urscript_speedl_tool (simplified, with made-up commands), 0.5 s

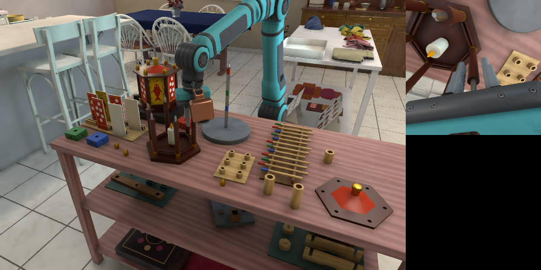R -34 453 849, 0 100 0, 97 0 23, 30. Camera 1336, 0 51 86, 100 0 0

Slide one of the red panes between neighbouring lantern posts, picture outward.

speedl(in_tool([0.005, -0.006, -0.173, 0.00, 0.00, 0.05]), a=5)
rq_move(186)
